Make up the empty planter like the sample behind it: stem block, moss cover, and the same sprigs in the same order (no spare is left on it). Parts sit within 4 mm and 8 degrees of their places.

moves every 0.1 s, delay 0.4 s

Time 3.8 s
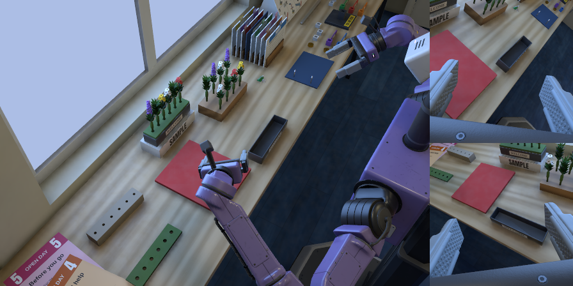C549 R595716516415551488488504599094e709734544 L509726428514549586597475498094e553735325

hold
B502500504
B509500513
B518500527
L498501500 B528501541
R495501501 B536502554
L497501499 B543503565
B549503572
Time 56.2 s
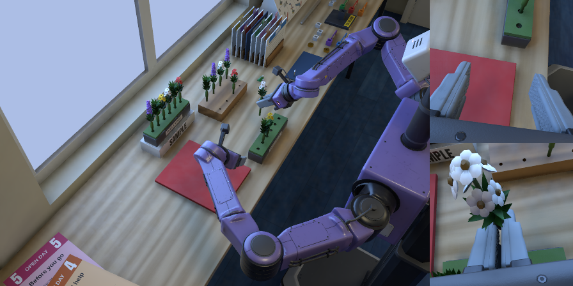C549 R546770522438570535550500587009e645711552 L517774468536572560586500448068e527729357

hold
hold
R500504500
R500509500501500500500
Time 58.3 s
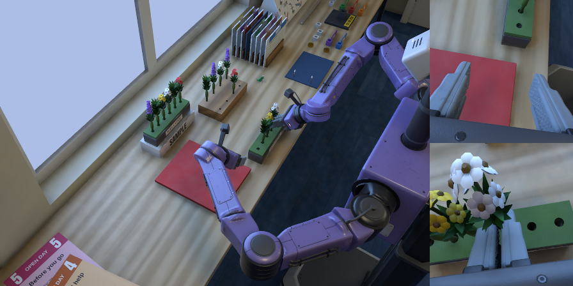C549 R554789517440571537551499586009e641718553 L517774468536572560586500449068e527729357

hold
hold
hold
R511497494500500500505
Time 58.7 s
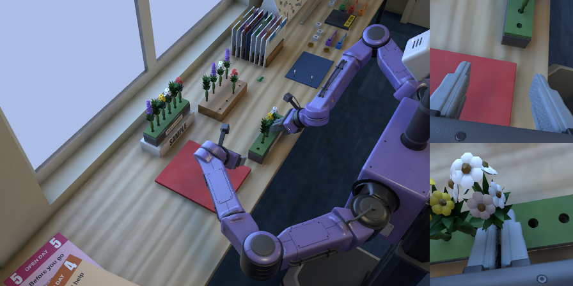C549 R554792517439571537551500586009e640720553 L517774468536572560586500449068e527729357

R522495489
R531492490499500500500
R532491499499499499504
R525491516
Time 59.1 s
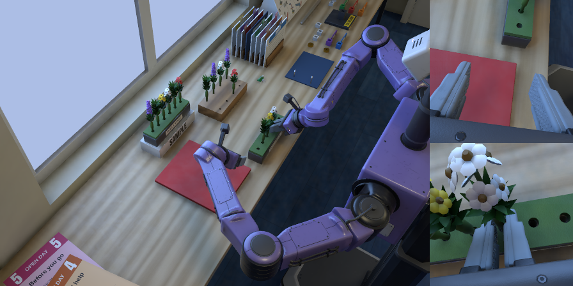C549 R554793517440571537551499586018e640720553 L517774468536572560586500449068e527729357

R515492532500499500500
R501492547500499501500
R489492554
R474495553
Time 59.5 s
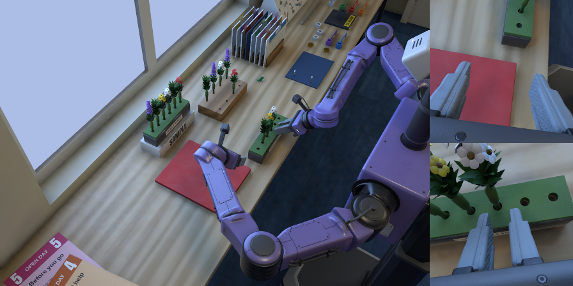C549 R564790515440571535551500586022e649718555 L517774468536572560586500448068e527729357

R463497549
R455498544
R453499543
R452499542501501500500
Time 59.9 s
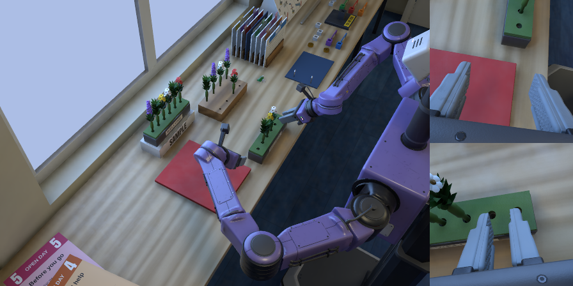C549 R564788531439571535550500587022e662720557 L517774468536572560586500448068e527729357

R453499541
R453499540
R455498538500501501500
R463499531
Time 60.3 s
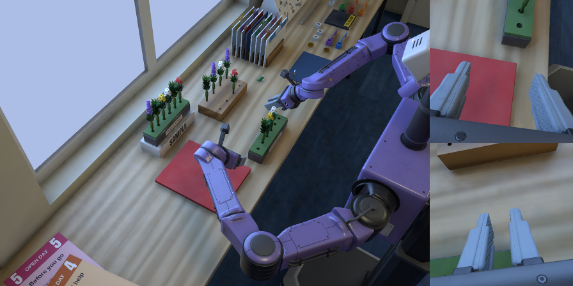C549 R549787547439571535550500587022e655720556 L517774468536572560586500449068e527729357

R474499522
R486499511
R494500504
hold
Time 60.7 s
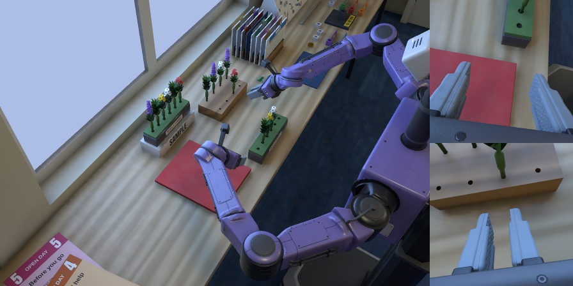C549 R533787561440571536551500586022e644721554 L517774468536572560586500449068e527729357

R500500500
hold
R499501501
R491507505
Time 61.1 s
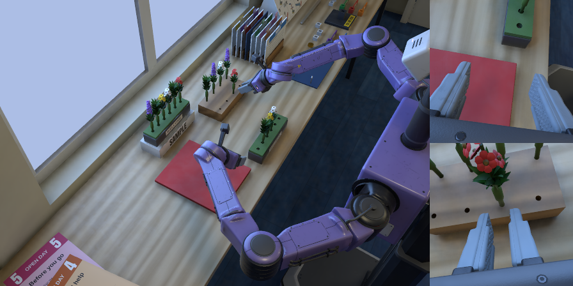C549 R528787565439571536551500586022e641721553 L517774468536572560586500449068e527729357

R482514510
R476516514
R476514514
R484507510
R492503504
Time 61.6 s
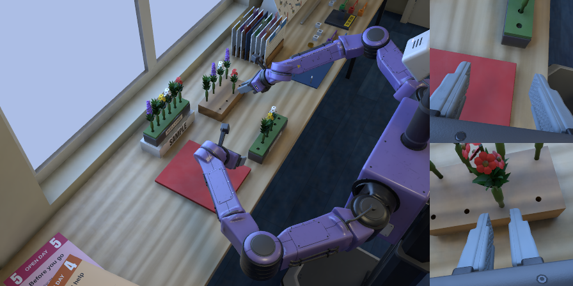C549 R527788566439571536551500586022e638723552 L517774468536572560586500449068e527729357

hold
hold
hold
R500500500500500500486
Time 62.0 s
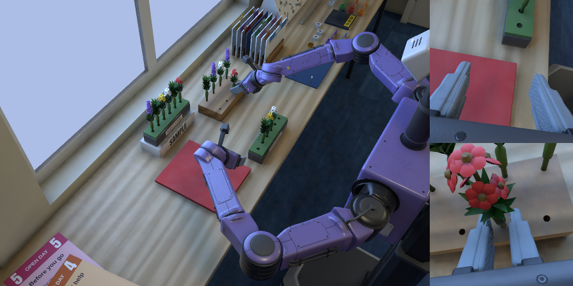C549 R519792571439571536551500586022e632726550 L517774468536572560586500449068e527729357

hold
hold
hold
R500499500500500500497
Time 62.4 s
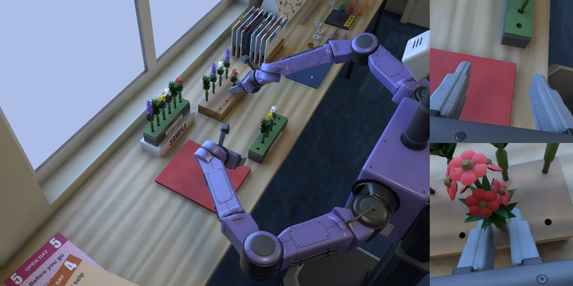C549 R519792571439571536551500586022e632726550 L517774468536572560586500449068e527729357

hold
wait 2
R501488500500501500500
R501476500500502500500
R500462501
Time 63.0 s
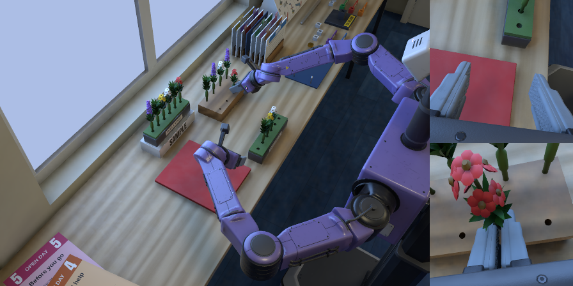C549 R519792571439571536551500586008e632726550 L517774468536572560586500448068e527729357

R501458499500502500500
R505462496500503500500
R513471491500504500500
R525483481
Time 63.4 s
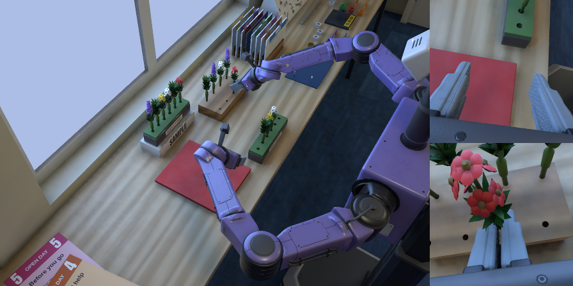C549 R520786571440571537552500585008e633723550 L517774468536572560586500448068e527729357

R536490471
R544495462
R547495459500501500500e534492508
R548496458
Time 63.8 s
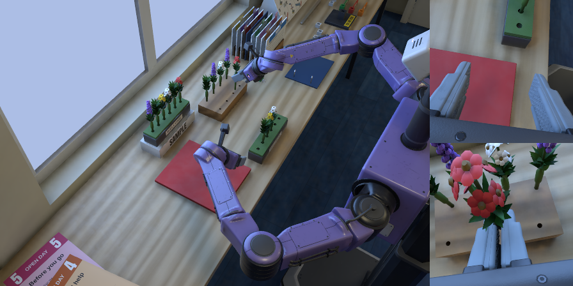C549 R523775568441571539555500583008e637716551 L517774468536572560586500448068e527729357

R548496458
R548496457
R548497458500501499500
R545502461500503499500
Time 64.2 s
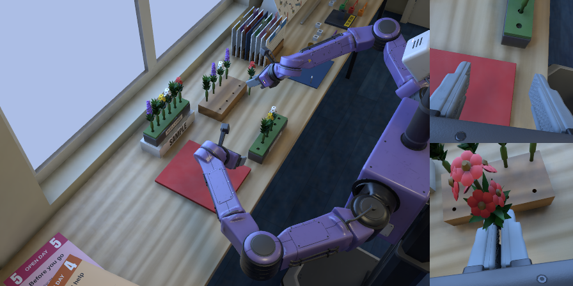C549 R539773554441570540556500583008e650713554 L517774468536572560586500448068e527729357

R540508466500505499500
R529517476499506499500
R518522485499506500500
R509519493
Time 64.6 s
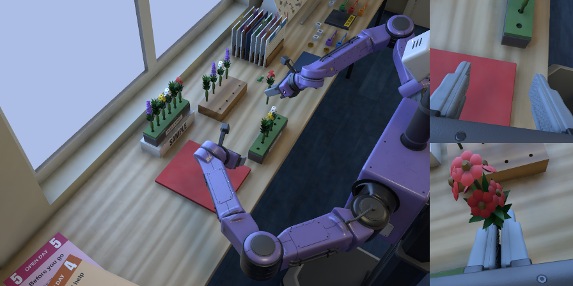C549 R555771540442570541557500582008e659711554 L517774468536572560586500448068e527729357

hold
hold
R500500500500500499500
hold
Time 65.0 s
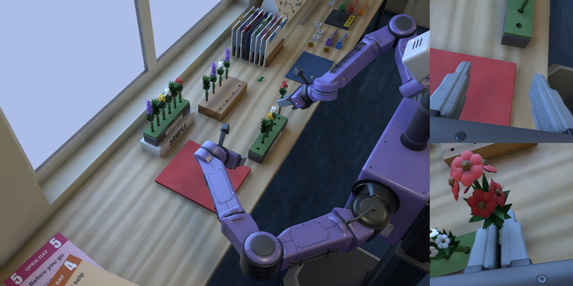C549 R563778533444571544563501578008e658711554 L517774468536572560586500448068e527729357

hold
R500504500
R500509500
R500513500
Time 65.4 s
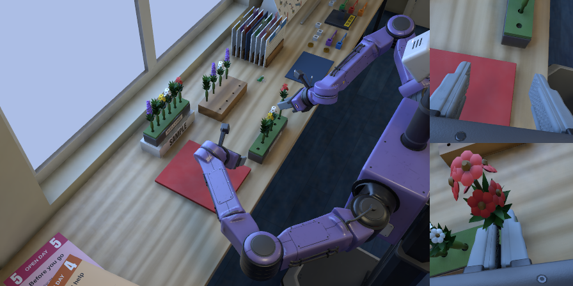C549 R563778533445571544563500578008e658711554 L517774468536572560586500449068e527729357

R500513500
R500512500
R501511500
R500507500
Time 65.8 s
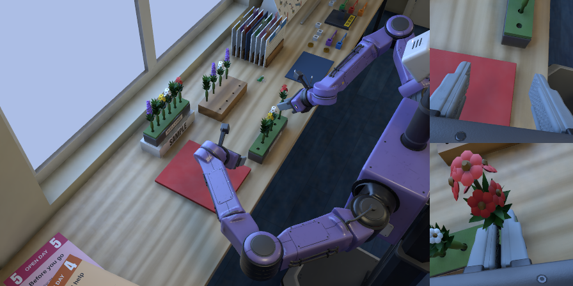C549 R563781533445571544563500578008e657712555 L517774468536572560586500449068e527729357

hold
hold
hold
hold
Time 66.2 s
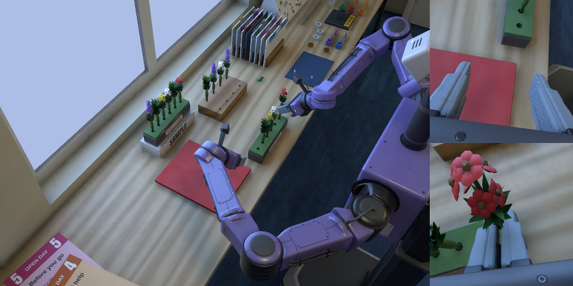C549 R563785533445571544563500578008e656713555 L517774468536572560586500449068e527729357

hold
hold
R500501500
R500505500
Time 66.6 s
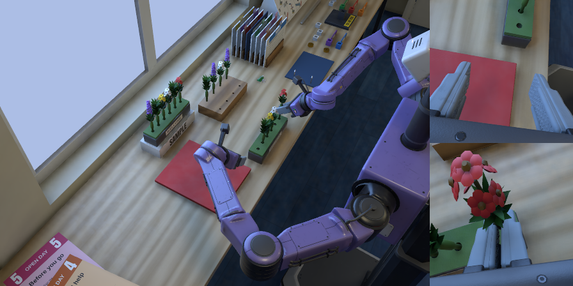C549 R563785533445571544563500578008e656713555 L517774468536572560586500449068e527729357

R501510500
R501514500
R500515500
R500515500
R500514500
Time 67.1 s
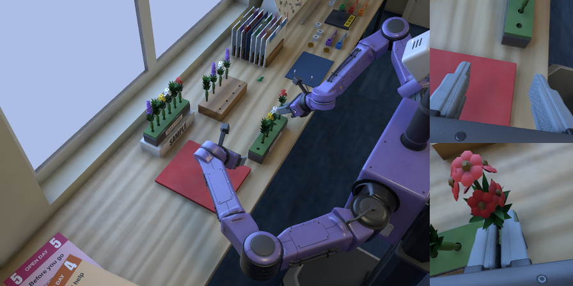C549 R563787533445571544563500578008e655714555 L517774468536572560586500449068e527729357

R501510499
R500505499500500500504
hold
R500500500
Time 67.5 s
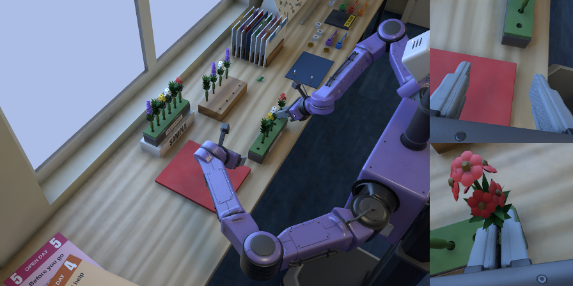C549 R563791533445571544563500578008e653716555 L517774468536572560586500449068e527729357

hold
hold
hold
hold
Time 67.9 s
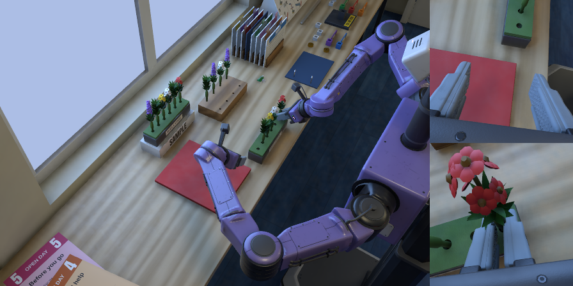C549 R563793533445571544563500578012e653717555 L517774468536572560586500449068e527729357

hold
hold
hold
R510498492500500500505
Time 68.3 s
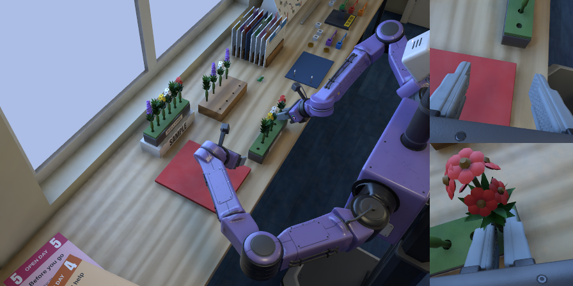C549 R563793533445571544563500578012e653717555 L517774468536572560586500449068e527729357

R520495486500499500500
R531492487499499498500
R534489498497499496505
R530488513495498494500
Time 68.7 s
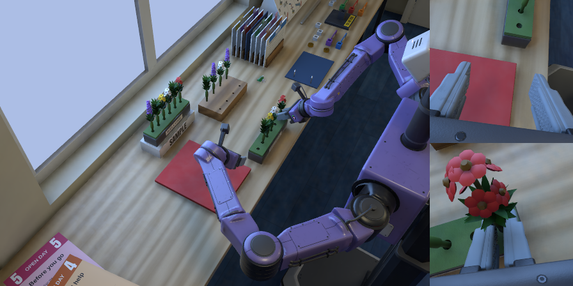C549 R564792533445571544563500578012e653716555 L517774468536572560586500449068e527729357

R520486527495496493500
R502486540496494495500
R485485548498493497500
R473486553499492499500
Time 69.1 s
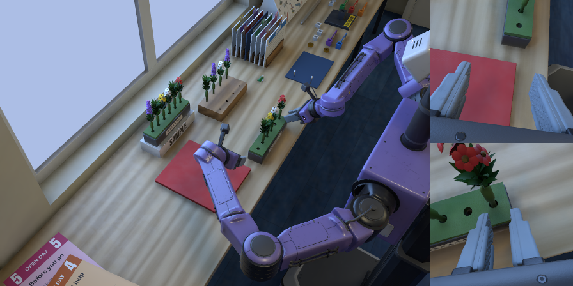C549 R574789531447574541562500579022e664716556 L517774468536572560586500448068e527729357

R467485554500492499500
R461488550500493500500
R454490544501494501500
R446496533501496502500
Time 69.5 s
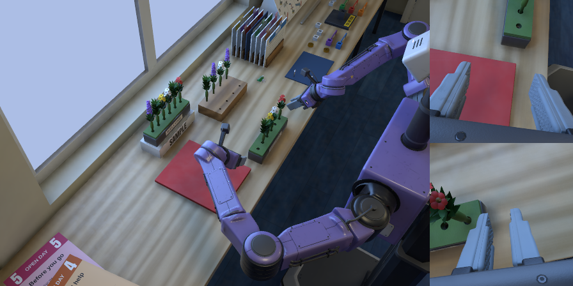C549 R572784546448578534555500584022e676718556 L517774468536572560586500449068e527729357

R440499523502497503500
R436504512502499503500
R434507505502501504500
R434509500502502504500
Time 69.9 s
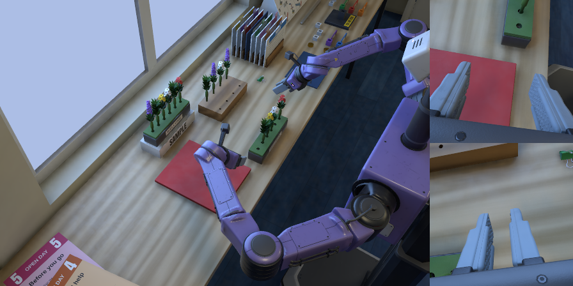C549 R558781562445578530548500588022e668715556 L517774468536572560586500449068e527729357

R434510498502502504500
R435510497502502504500
R437510497502502504500
R447509497502502504500
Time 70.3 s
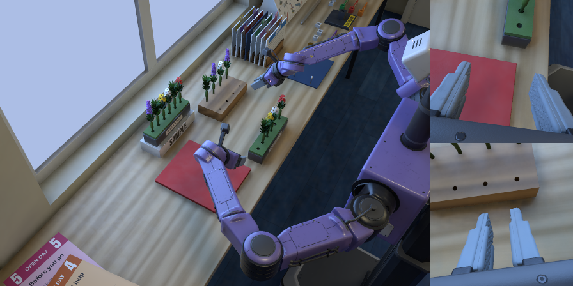C549 R535783566442575532548500588022e647715554 L517774468536572560586500449068e527729357

R461506497502502503500
R478504498
hold
hold
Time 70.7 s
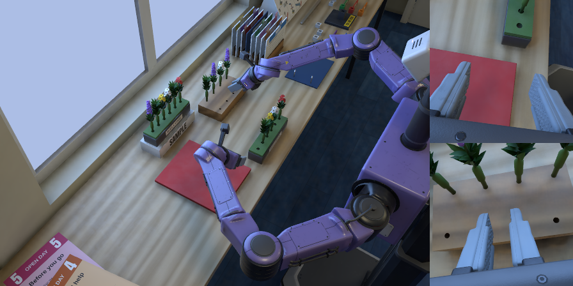C549 R514786566440572535550500586022e627721546 L517774468536572560586500449068e527729357

hold
R500500499
R500500499
R495504502
